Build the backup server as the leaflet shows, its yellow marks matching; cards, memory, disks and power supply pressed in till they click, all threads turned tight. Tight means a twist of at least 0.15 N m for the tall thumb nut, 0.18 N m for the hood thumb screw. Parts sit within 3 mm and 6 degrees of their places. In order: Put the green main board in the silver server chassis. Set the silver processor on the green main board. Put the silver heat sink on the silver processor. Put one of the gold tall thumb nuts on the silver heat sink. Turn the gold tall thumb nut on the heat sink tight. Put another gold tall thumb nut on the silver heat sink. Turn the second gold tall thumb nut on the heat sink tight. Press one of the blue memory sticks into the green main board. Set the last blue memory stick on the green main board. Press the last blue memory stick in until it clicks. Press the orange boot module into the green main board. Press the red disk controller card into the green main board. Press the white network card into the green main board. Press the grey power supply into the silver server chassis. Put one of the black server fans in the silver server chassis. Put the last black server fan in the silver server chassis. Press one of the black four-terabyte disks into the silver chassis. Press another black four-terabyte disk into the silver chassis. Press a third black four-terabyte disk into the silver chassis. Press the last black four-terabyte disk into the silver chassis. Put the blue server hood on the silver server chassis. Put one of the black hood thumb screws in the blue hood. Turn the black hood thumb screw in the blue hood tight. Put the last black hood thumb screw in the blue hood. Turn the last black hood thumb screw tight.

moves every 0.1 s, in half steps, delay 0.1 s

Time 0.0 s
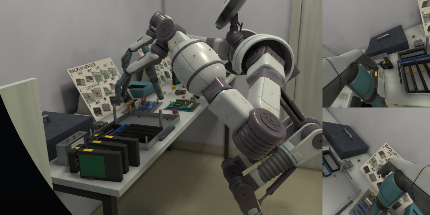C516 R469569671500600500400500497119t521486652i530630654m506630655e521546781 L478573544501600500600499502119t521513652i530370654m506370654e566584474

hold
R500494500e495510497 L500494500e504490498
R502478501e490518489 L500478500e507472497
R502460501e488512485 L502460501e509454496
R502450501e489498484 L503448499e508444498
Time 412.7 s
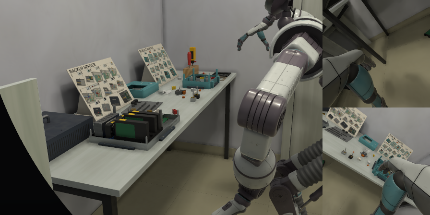C516 R639564767501600500408501540119t521472643i530644645m506645645e765559746 L555718528502599487599500516119t521513652i530371654m506371655e568570476

L540528534515504502500e491532518
L535522527513504501500e493526515
L528514523509502501500
L518510516507502500500
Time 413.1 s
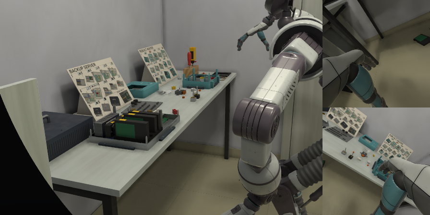C516 R639563767501600500408501540119t521472643i530644645m506645645e765559746 L564724536500600497599500513119t521513652i530371654m506371655e566577480

L511506509
hold
hold
hold
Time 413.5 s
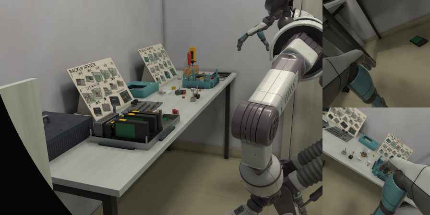C516 R639564767501600500408501540119t521472643i530644645m506645645e765559746 L567726538500600500599500512119t521513652i530371654m506371655e565579481

R500502500 L500502500
R500508500e514478490 L501508498e513510491
R500516500e523460482 L501516498e527520484
R501524498e523460479 L502522497e531526481
R500530500e519472477 L501530498e526534485
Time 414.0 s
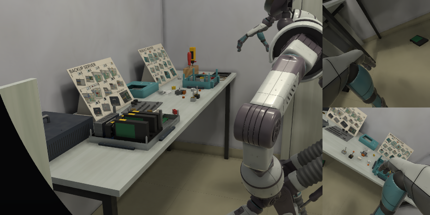C516 R639565767501600499408501540119t521472643i530644645m506645645e767555744 L567727538500600500599500512119t521513652i530371654m506371655e568581479

R499540502500500500500e518482476 L500538500e522542488
R499546502e516484475 L500546500e521548489
R500552500e515484472 L500552500e519552493
R500550500e513492472 L501550498500500500500e515550495
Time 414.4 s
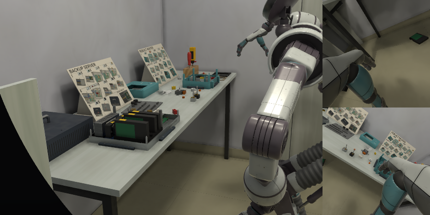C516 R639573767502600499408502539119t521472643i530644645m506645645e771550740 L567735538501600500599499512119t521513652i530371654m506371655e573589476

R500544500e507502478 L500544500e510546495
R500544500e504508482 L500542500e510546495
R500542500e502510482 L502540501e508544495
R500542500e502512482 L503542499e505544496
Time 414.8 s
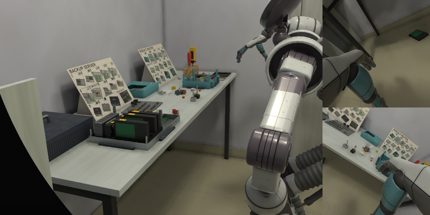C516 R639583767502600499408502539119t521472643i530644645m506645645e773550735 L567745538501600500599499512119t521513652i530371654m506371655e575599475

R500544500e500514481 L500544500e505546496
R500546500500500500500e499514483 L500546500e507548497
R500540500e498516485 L500540500e504542498
R500538500e498516485 L500538500e502540497
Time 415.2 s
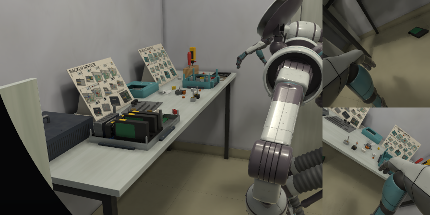C516 R639593767502600499408502539119t521472643i530644645m506645645e773552731 L568755538501600500599499512119t521513652i530371654m506371655e576609474

R500540500e496518483 L500538500e502540497
R500540500e496520483 L500540500e502542497
R499540502e496520483 L500540500e501542498
R499542502e495520482 L500542500e501542498
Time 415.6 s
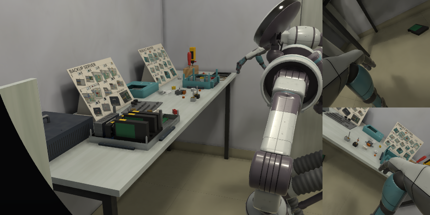C516 R639601767502600499408502539119t521472643i530644645m506645645e772556728 L568763538501600500599499512119t521513652i530371654m506371655e577617474

R500540500e495524482 L499540502e501544498
R500540500e495526482 L500540500e501542498
R502540501e495524482 L498540499e501542498
R500540500e495524482 L498540499e501540498
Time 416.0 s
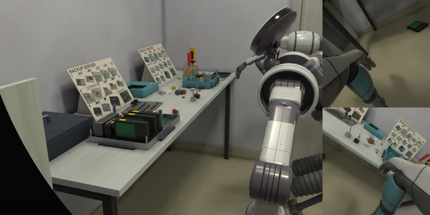C516 R639609767502600499408502539119t521472643i530644645m506645645e771561724 L568771538501600500599499512119t521513652i530371654m506371655e577626474

R500538500e492524483 L500540500e499540497
R500538500e493528481 L500538500e498540499
R500538500e493530481 L500538500e498540499
R500540500e493530481 L500540500e498540499
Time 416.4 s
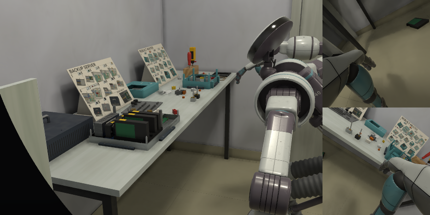C516 R639618767502600499408502540119t521472643i530644645m506645645e770566720 L568780538501600500599499512119t521513652i530371654m506371655e577634473

R500540500e493530481 L499540502e500542500
R500540500e493532481 L497540501e501542498
R502540501e493534481 L497542501e501542498
R501542498e493532481 L497542501e500544500
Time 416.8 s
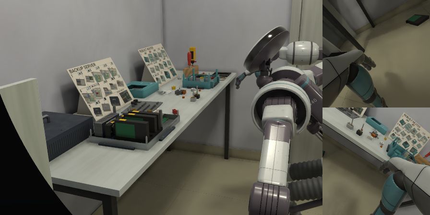C516 R639626767502600499408502539119t521472643i530644645m506645645e768572716 L567788538501600500599499513119t521513652i530371654m506371655e577643473

R501542498e493530481 L499542502e503544499
R500540500e493530481 L500542500e504542500
R500540500e495532482 L500542500e506542499
R501540498e495530482 L497540501e507540500
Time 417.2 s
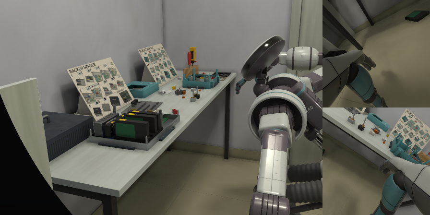C516 R639635767501600499408502540119t521472643i530644645m506645645e767579712 L567797538501600500599499513119t521513652i530371654m506371655e577652473

R503536499e496526483 L497534501e508536498
R503528499e496516488 L500528500e511528497
R500520500e501510491 L500520500e516520501
R500512500 L501512498e518512497
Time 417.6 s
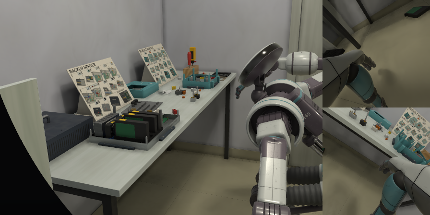C516 R639642767501600499408502539119t521472643i530644645m506645645e766584709 L567804538501600500599499513119t521513652i530371654m506371655e579659472

hold
hold
hold
hold
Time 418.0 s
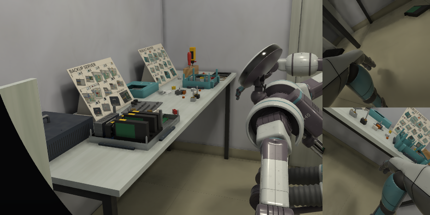C516 R639643767502600499408502540119t521472643i530644645m506645645e766585709 L567805538501600500599499513119t521513652i530371654m506371655e581660472

hold
L497502505502500501500
R500500500502500501500 L489504514503504502500
L476508530507508504500
L460510548510510506500
L447512566514514508500
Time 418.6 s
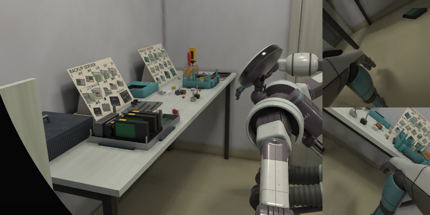C516 R639643767501600500408501540119t521472643i530644645m506645645e766585709 L564806541499600502600501510119t521513652i530371654m506371655e581662472

L435510582516518512500
L424508594519522514500e514546516
L413504606520528517500
L403500614519532519500
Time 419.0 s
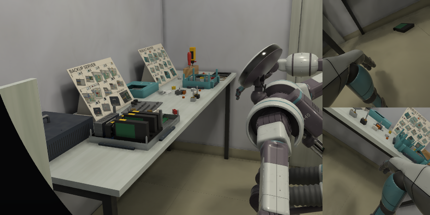C516 R639643767501600500408501540119t521472643i530644645m506645645e766585709 L551808558492599514600508498119t521513652i530371654m506371655e583670475

L396492624518534521500e505564534
L393486629517536522500e509570539
L390482627515540526500e506572544
L388478623511542528500e499574551
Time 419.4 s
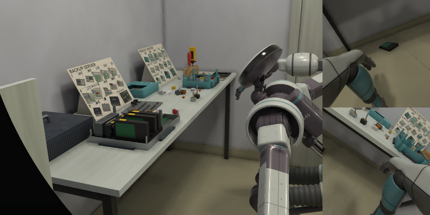C516 R639643767501600500408501540119t521472643i530644645m506645645e766585709 L530807584484595528594523476119t521513652i530371654m506371655e584683482

L388474619506542528500e496576559
L389472612500542526500e495576565
L390474604495540527500e490576572
L394478594490538527500e486574579
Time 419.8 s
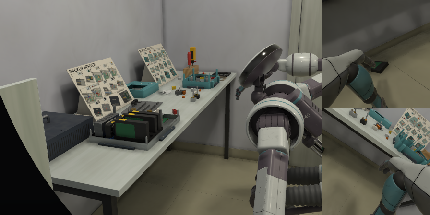C516 R639643767501600500408501540119t521472643i530644645m506645645e766585709 L507802610476589538577541451119t521513652i530371654m506371655e583698494

L396482583487536525500e485572585
L399486571482534522500e483568588
L405492558478530517500e479560591
L411494548474528515500e475552593
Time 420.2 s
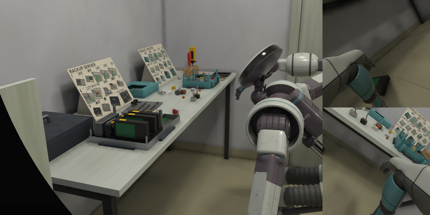C516 R639643767501600500408501540119t521472643i530644645m506645645e766585709 L485799628470588537552547429119t521513652i530371654m506371655e579713511

L416500537474524512500e472546593
L424506528472522506500e472540593
L434508522473518502500e472534593
L444508517472516499500e473528589
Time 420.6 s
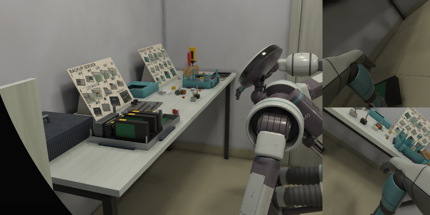C516 R639643767501600500408501540119t521472643i530644645m506645645e766585709 L468799636469591526533536413119t521513652i530371654m506371655e574723530

L454510514474514496500e475522586
L463510510475512494500e475518581
L472510511478512493500e477512575
L480508509479510492500e478510569
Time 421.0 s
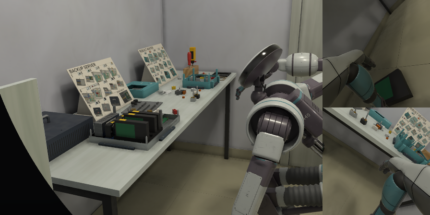C516 R639643767501600500408501540119t521472643i530644645m506645645e766585709 L458801638473595513523519405119t521513652i530371654m506371655e568728549

L487508509482508491500e480508565
L493506507485506490500e485504554
L496504507489506491500e485500543
L497502505490506494500e488500535
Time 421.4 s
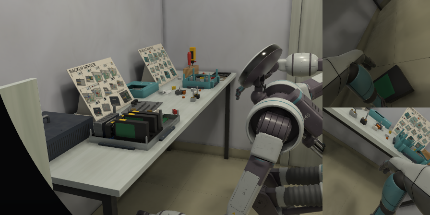C516 R639643767501600500408501540119t521472643i530644645m506645645e766585709 L455803640479598502517506402119t521513652i530371654m506371655e564729562

L500502504492504495500
L501502503
hold
hold
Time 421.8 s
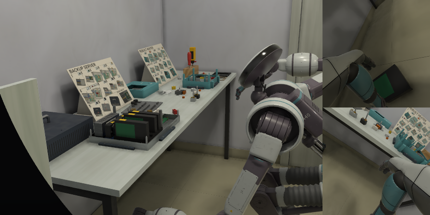C516 R639643767501600500408501540119t521472643i530644645m506645645e766585709 L455804640483598498514500401119t521513652i530371654m506371655e562729567

hold
hold
L499500502
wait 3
L501514503501502494500i500499500m500499500
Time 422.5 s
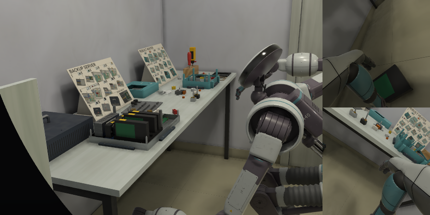C516 R639643767501600500408501540119t521472643i530644645m506645645e766585709 L454804640483598498514500401119t521513652i530371654m506371655e562729567

L501530506501502487500t500501500
L499542509503502483500
L497546508503502483500
L499542506501502487500
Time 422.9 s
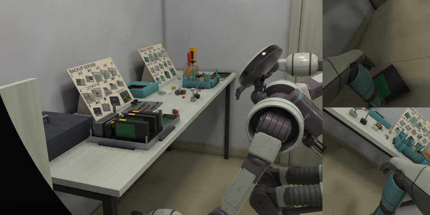C516 R639643767501600500408501540119t521472643i530644645m506645645e766585709 L455810642491600499513500401119t521514652i530372654m506370655e558727570

L501538503500502493500
L502532501499500497500
L500528500e494498520
L499524502
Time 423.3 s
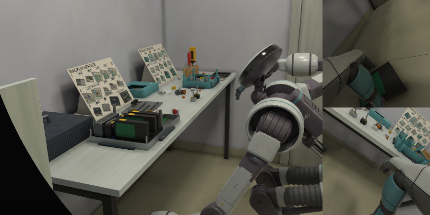C516 R639643767501600500408501540119t521472643i530644645m506645645e766585709 L455818642497600499512500401119t521514652i530372654m506370655e552724576

L500522500500500500500
L499514497
hold
hold
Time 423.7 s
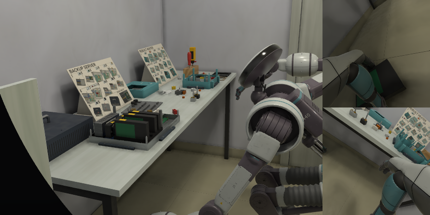C516 R639643767501600500408501540119t521472643i530644645m506645645e766585709 L455822642497600500512500401119t521514652i530372654m506370655e551724579

hold
Lt500495502i500503501m500503500
Lt500493502i500505501m500505500
Li500504500
Lt500495500i500502499m500505500
Lt500496500i500503499m500505500
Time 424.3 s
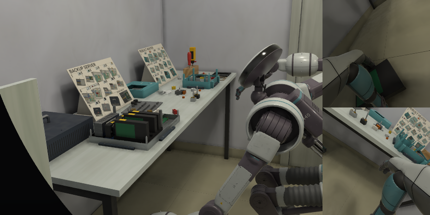C516 R639643767501600500408501540119t521472643i530644645m506645645e766585709 L455822642497600499512500401112t521508653i530377655m506374655e551724579

Lt500497500i500505500m500505500
Lt500501500i500506500m500505500
Li500506500m500505500
Li500505500m500505500
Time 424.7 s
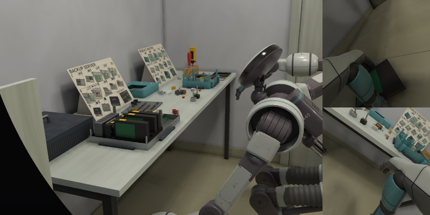C516 R639643767501600500408501540119t521472643i530644645m506645645e766585709 L455822642497600500512500401104t522505653i530382655m506379654e551724579

Li501500500m500505500
Li500499500m500505500
Lm500505500
Lt500494501i500506501m500502500
Lt500480503i500515501m500506500
Lt501466502i500523500m500511499
Lt501463501i499525500m500513499
Lm500514499
hold
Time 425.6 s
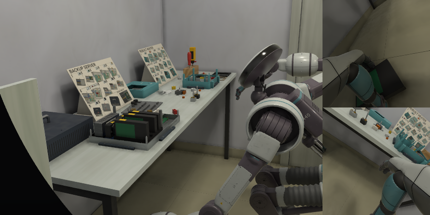C516 R639643767501600500408501540119t521472643i530644645m506645645e766585709 L455822642497600500512500401096t522502654i530386655m506385654e551724579

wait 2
L499490502
L499478502
L499466502
L497458501
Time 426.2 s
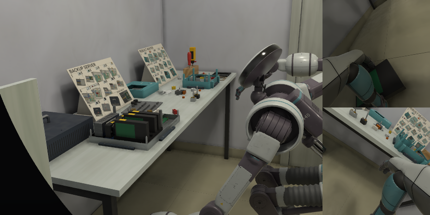C516 R639643767501600500408501540119t521472643i530644645m506645645e766585709 L455820642497600499512500401096t522502654i529386655m506385654e552724578

L497452501
L499448502
L500448500
L500450500
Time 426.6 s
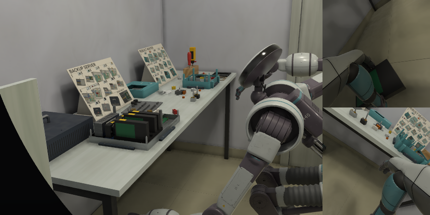C516 R639643767501600500408501540119t521472643i530644645m506645645e766585709 L455810642497600499512500401096t522502654i529386655m506385654e554725574

L498452499
L499460502
L500474500
hold
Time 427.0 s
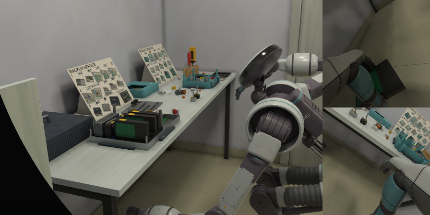C516 R639643767501600500408501540119t521472643i530644645m506645645e766585709 L455802642497600499512500401096t522502654i529386655m506385654e555725570

L500496500
hold
L501496498
L512494489
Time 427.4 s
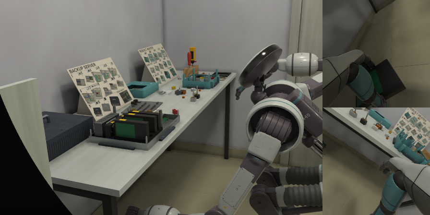C516 R639643767501600500408501540119t521472643i530644645m506645645e766585709 L455802642497600499512500401096t522502654i529386655m506385654e555725570

L522492476e527512479
L536490461
L544486452
L552488443
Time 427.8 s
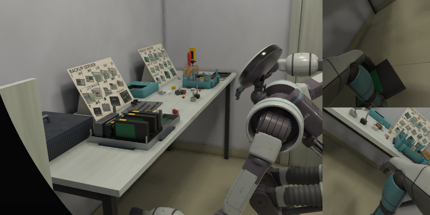C516 R639643767501600500408501540119t521472643i530644645m506645645e766585709 L460801636497600499512500401096t522502654i529386655m506385654e560727566

L556488441501502498500
L559488436
L558486435
L559486436t500466500i500525499
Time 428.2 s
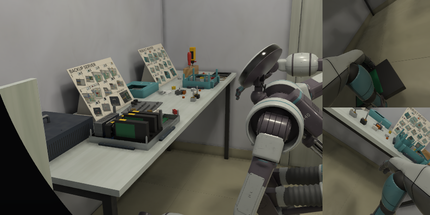C516 R639643767501600500408501540119t521472643i530644645m506645645e766585709 L472799624497600500512500401096t522502654i529386655m506385654e571730552

L558488437e557502446
L558488437499502497500
L558488437
L558486435
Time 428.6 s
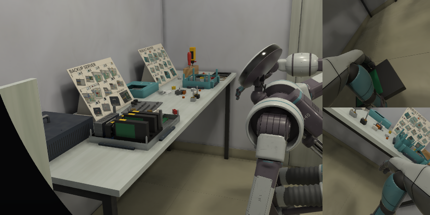C516 R639643767501600500408501540119t521472643i530644645m506645645e766585709 L484797610498600500511500401096t521502654i530387655m506386654e584730540

L559488436
L560488438
L558488437
L558488437
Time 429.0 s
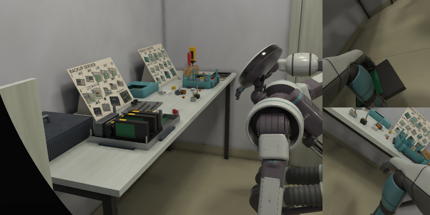C516 R639643767501600500408501540119t521472643i530644645m506645645e766585709 L497795597498600500511500401096t521502654i530387655m506386654e596728528

L559488436499502497500
L559488436e558478456
L558486437
L558488437
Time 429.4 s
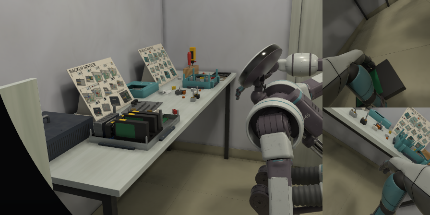C516 R639643767501600500408501540119t521472643i530644645m506645645e766585709 L509793583498600500510500401096t521502654i530387655m506386654e609723517

L559488436
L559488436
L559486436
L558486437501502498500
